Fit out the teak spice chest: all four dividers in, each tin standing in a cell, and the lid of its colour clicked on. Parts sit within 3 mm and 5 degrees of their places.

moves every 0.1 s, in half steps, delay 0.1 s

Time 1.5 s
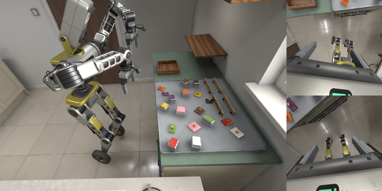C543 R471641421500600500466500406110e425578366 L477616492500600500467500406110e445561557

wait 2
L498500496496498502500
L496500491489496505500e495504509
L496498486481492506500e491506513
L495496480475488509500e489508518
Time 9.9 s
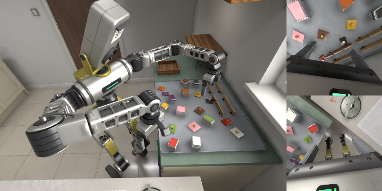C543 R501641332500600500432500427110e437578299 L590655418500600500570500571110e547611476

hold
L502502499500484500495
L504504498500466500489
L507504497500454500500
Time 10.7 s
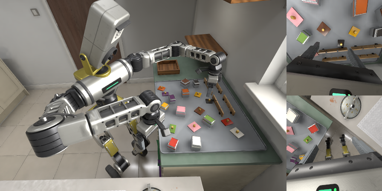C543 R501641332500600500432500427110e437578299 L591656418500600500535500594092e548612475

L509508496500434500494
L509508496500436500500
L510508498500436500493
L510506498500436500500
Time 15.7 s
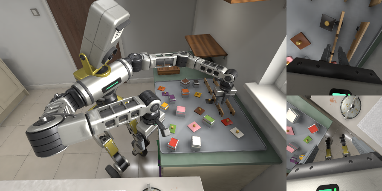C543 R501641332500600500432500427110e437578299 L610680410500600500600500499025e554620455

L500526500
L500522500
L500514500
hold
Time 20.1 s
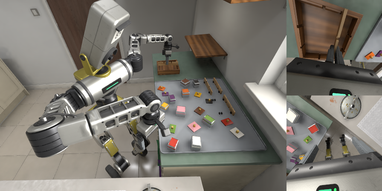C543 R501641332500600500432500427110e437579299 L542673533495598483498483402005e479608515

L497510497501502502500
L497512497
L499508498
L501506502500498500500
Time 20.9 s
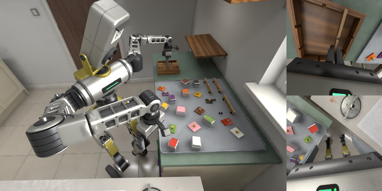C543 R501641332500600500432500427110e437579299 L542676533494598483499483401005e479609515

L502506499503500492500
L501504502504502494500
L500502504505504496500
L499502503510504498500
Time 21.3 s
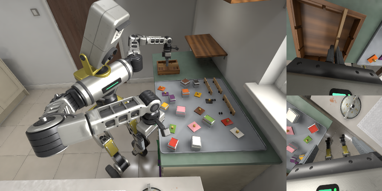C543 R501641332500600500432500427110e437579299 L542677533498599485498485401005e478609515

L499504503514502496500
L498506501518502496500
L499506498521500497500
L499504498
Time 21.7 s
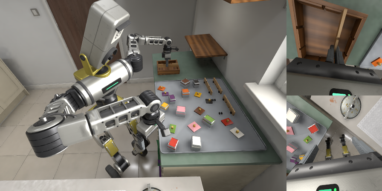C543 R501641332500600500432500427110e437579299 L542678532500600496497496400005e475608515

L499502498504500500500
L500500500
hold
L500502500
L500510500
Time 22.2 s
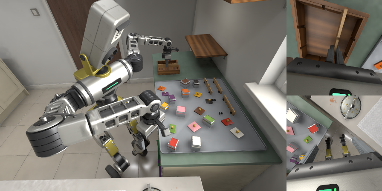C543 R501641332500600500432500427110e437579299 L542678532500600500497500400005e474606515

L500520500
L500526500
L500526500
L500520500
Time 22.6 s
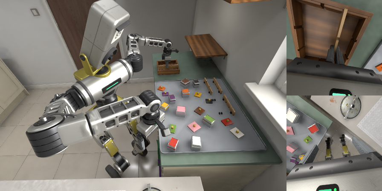C543 R501641332500600500432500427110e437579299 L542681532500600500497500400005e475608515

L500512500
L500506500
hold
hold
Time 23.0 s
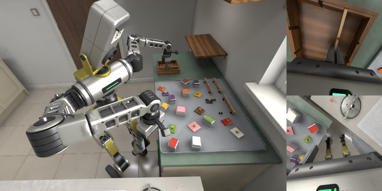C543 R501641332500600500432500427110e437579299 L542685532500600500497500400005e475609515

L500500500500500500514
L500500500500500500511
hold
hold
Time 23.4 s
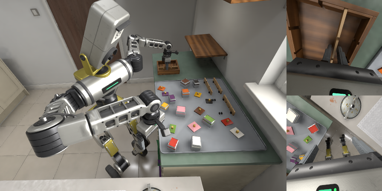C543 R501641332500600500432500427110e437579299 L542685532500600500497500400019e475609515

L500494500
L500468500
L503442497500502500500
L518438481500512500500
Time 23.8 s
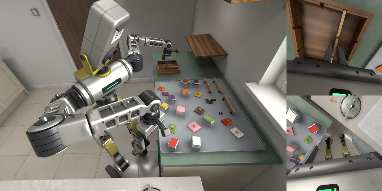C543 R501641332500600500432500427110e437579299 L542680532500600500497500400016e475608515

L533452465500522500503
L546474455500530500500
L555492447500536500500
L574500430500546500500e568508500
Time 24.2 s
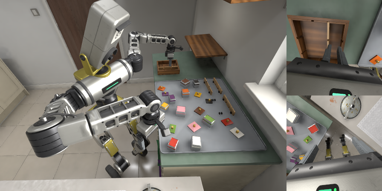C543 R501641332500600500432500427110e437579299 L550672525500600500479500402019e478603515

L590502413500558500503e588512495
L601500402500564500500e600512488
L601500402500566500500e603514480
L601500402500566500500e605516470
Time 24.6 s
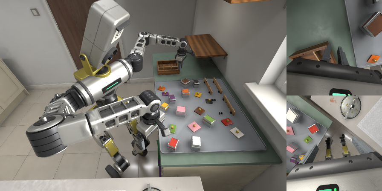C543 R501641332500600500432500427110e437579299 L569672506500600500440500420022e496605514

L602500401500564500500
L600502400500564500500
L599500403499564498500
L588500414499558498500
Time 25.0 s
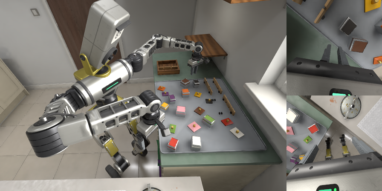C543 R501641332500600500432500427110e437579299 L591672485499600500410499457022e519608505

L575500427500548500500
L560504442500538500500
L549508454501530497500
L539522465501524497500
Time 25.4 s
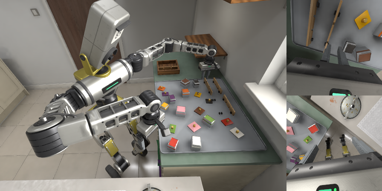C543 R501641332500600500432500427110e437579299 L606673470499600500401499490022e536611491

L529534472499520498500
L517528484
hold
hold
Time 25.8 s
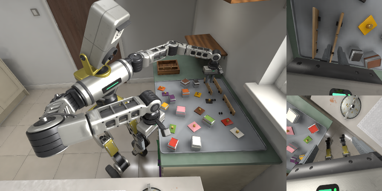C543 R501641332500600500432500427110e437579299 L611678465500600500400500501022e542614484

L499500503500500500500
hold
L500500500
L500502500
L501512502
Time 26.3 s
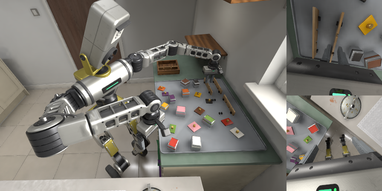C543 R501641332500600500432500427110e437579299 L611678465500600500400500501022e542614484

L499524503
L499528503
L500528500
L500526500
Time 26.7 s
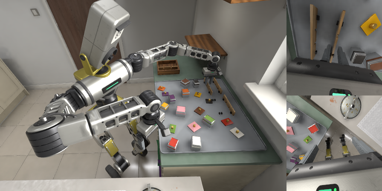C543 R501641332500600500432500427110e437579299 L611682466500600500400500501022e543614484

L500522500
L500514500
hold
hold
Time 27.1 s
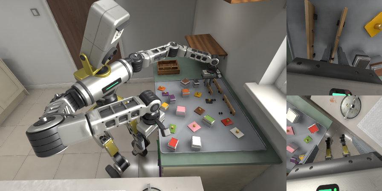C543 R501641332500600500432500427110e437579299 L611687466500600500400500501022e543616483

L500500500502500499478
hold
hold
hold
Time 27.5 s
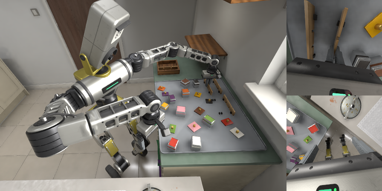C543 R501641332500600500432500427110e437579299 L611687466500600501400500501006e543616483

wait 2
L500468500
L496436502
L478416514498490501500
L458418528499480503500
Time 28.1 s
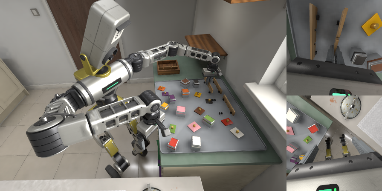C543 R501641332500600500432500427110e437579299 L611680466500600501400500501005e542614484

L449446534502476504500
L448480535502476504500
L435498545500468504500
L418500561499458507500e429492561
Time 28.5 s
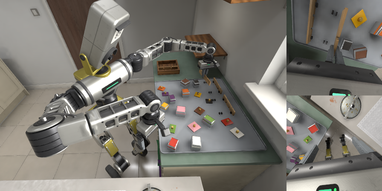C543 R501641332500600500432500427110e437579299 L601668472499600501401499485006e533610494

L403500577499450507500e414496563
L397500588499446507500e402496560
L396500595497442508500
L398500601497440508500
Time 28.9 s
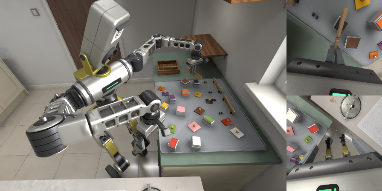C543 R501641332500600500432500427110e437578299 L582668488495600499412495452005e515609507

L405500605497440508500
L412500608496440506500
L419500613494440507500e424498512
L427500614494442505500e440504507
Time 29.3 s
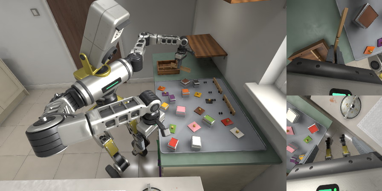C543 R501641332500600500432500427110e437578299 L561668510492599493442490419005e494606514

L439500604495448504500e458506504
L451500590497456503500
L465502573499464503500
L472506559499472503500
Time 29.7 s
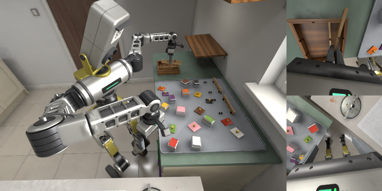C543 R501641332500600500432500427110e437579299 L547668532493599486478484404005e484607515

L478518549498478501500
L483530541498482501500
L491522524500490500500
L499508507
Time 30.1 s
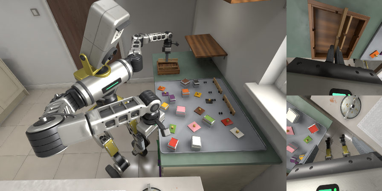C543 R501641332500600500432500427110e437579299 L542672543494598483496482402005e484610515

hold
hold
L500508500
L500514500498498501500
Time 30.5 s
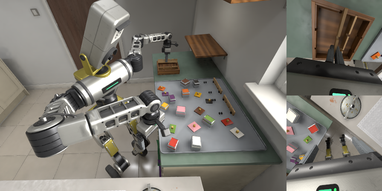C543 R501641332500600500432500427110e437579299 L542673544495598483497483401005e484610515

L500514500
L500510500
L501506502
L502504504500498500500
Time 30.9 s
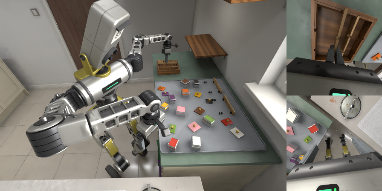C543 R501641332500600500432500427110e437579299 L542676544495598482498482402005e485611515

L503504503
L504504500502498499500
L504504498503498497500
L502506499504500494500
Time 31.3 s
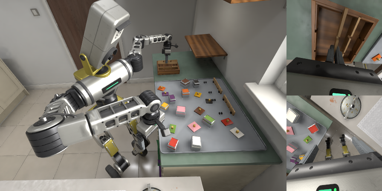C543 R501641332500600500432500427110e437579299 L542676544495598483499482402005e485612515

L503506503504502494500
L502504505505504496500
L502504504510504498500
L501504502514502498500
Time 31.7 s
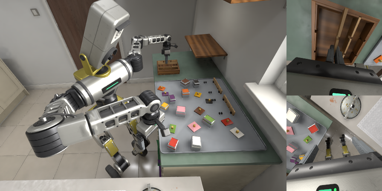C543 R501641332500600500432500427110e437579299 L542677544498599485497485401005e483612515

L500506500518500496500
L499506498521500497500
L499504498
L499502498504500500500
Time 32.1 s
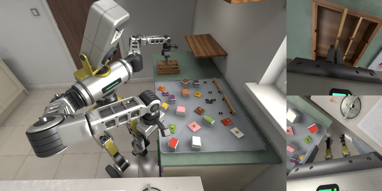C543 R501641332500600500432500427110e437579299 L542678544500600498497498400005e478610515

hold
hold
hold
hold
L500510500
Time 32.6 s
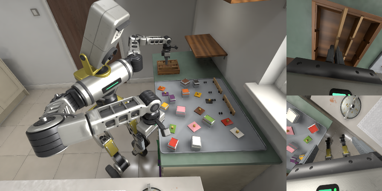C543 R501641332500600500432500427110e437579299 L542679544500600500497500400005e478610515

L500520500
L500526500
L500524500
L500520500
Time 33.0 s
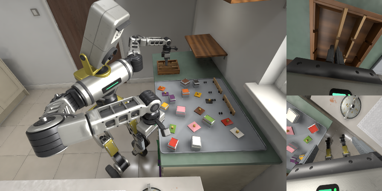C543 R501641332500600500432500427110e437579299 L542681544500600500497500400005e478611515

L502512499
L500506500
hold
L500500500
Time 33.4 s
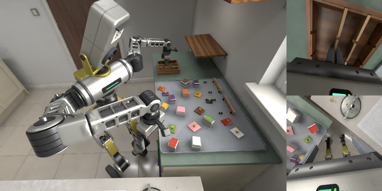C543 R501641332500600500432500427110e437579299 L542685544500600500497500400005e479613515

hold
L500500500500500500514
L500500500500500500511
hold
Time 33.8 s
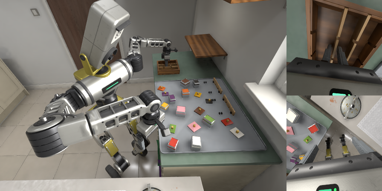C543 R501641332500600500432500427110e437579299 L542685544500600500497500400019e479613515

hold
L500494500
L502468499
L502442495
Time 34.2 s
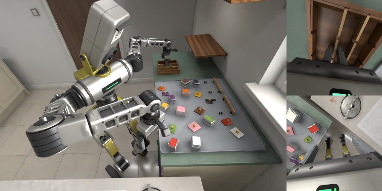C543 R501641332500600500432500427110e437579299 L542684544500600500497500400016e479612515

L513438476500506500500
L526450460500514500503
L534474449502520499500
L539492441503522501500
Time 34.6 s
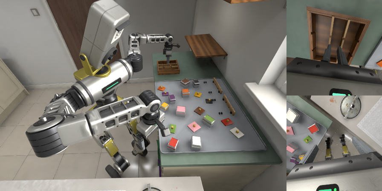C543 R501641332500600500432500427110e437579299 L546672538500600500490500401019e478607515

L554500421502528499500
L568500399502534499503
L573500386504538498500e562502496
L576500382504540498500e569508493
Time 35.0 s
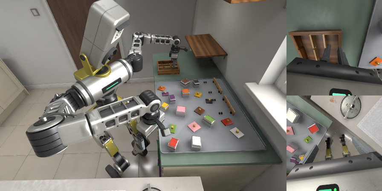C543 R501641332500600500432500427110e437579299 L559672520501600502468503405022e485605515

L576500382502540499500e582510487
L577500384502540499503e589506479
L577502384503542497500e589506473
L576500382503542497500e594512464
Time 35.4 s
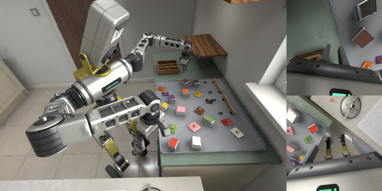C543 R501641332500600500432500427110e437578299 L575672495502600504442505419025e502607512

L578500381503540497500
L579500383501540497500
L577500384501540497500
L576500382502540495503
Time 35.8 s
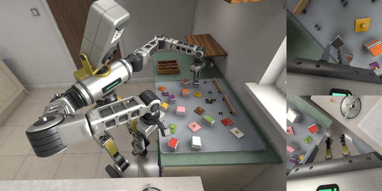C543 R501641332500600500432500427110e437578299 L592672470506600505420507441025e523609503

L576500382502540495500
L578500381500540496500
L578500381500540496500
L575500385500540496500e563508392
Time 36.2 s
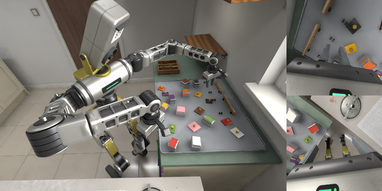C543 R501641332500600500432500427110e437578299 L609672444509599503406510467028e542612485

L564500403500534496500
L554498421500528496500
L545502434500522496500
L540508443500520496500
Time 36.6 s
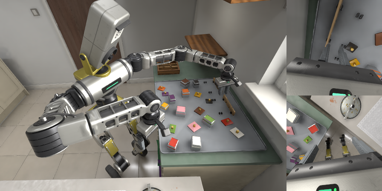C543 R501641332500600500432500427110e437578299 L621672424512599501401512490028e553614463

L532524455501516497500
L524536465501512497500
L513526481
L506510495499502498500
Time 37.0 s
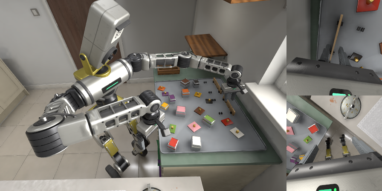C543 R501641332500600500432500427110e437578299 L627678415513599500401513501028e556617448

hold
hold
L501510502
L500522504
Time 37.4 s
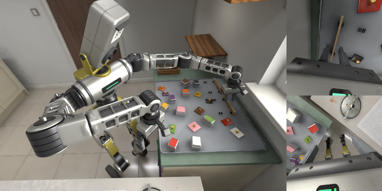C543 R501641332500600500432500427110e437578299 L628678415514599500401514501028e556617447

L500528504
L501528502
L502526499
L499524498
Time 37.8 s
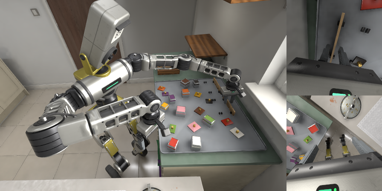C543 R501641332500600500432500427110e437578299 L628684415514599500401514501028e556620446

L500514500
hold
L500500500
L499500498500500500472
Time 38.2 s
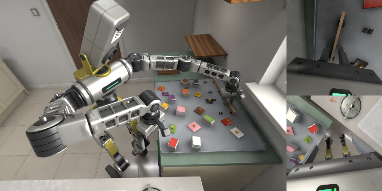C543 R501641332500600500432500427110e437578299 L628687415514599500401514501028e555621445

L500500500
hold
hold
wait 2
L501470502
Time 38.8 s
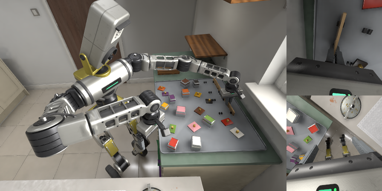C543 R501641332500600500432500427110e437578299 L628687415514599500401514501005e555621445

L500438504500498500500
L488418523500484500500e501458546
L474418540500470500500
L471446548500466500500
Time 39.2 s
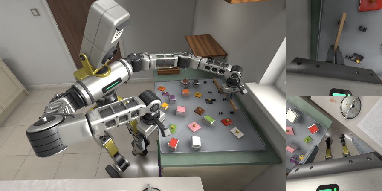C543 R501641332500600500432500427110e437578299 L627676417514599501401514497005e556616450

L472476545498468501500
L470496551498464501500
L464500560500456500500
L455500575500448500500
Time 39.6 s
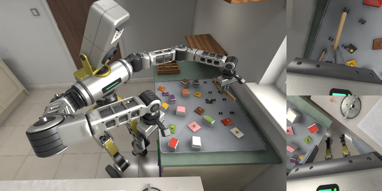C543 R501641332500600500432500427110e437578299 L622668426514599503404514475005e552613464

L450500584500440500500
L449500587500438500500
L448500585500438500500
L446500586500438500500
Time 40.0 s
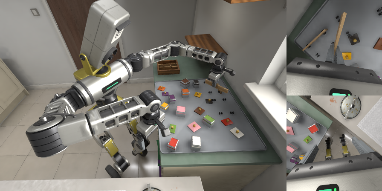C543 R501641332500600500432500427110e437578299 L612668442513599508422515440005e545612481

L446500586500436500500
L446500586500436500500
L448500585499438498500
L448500585499438498500e446494551
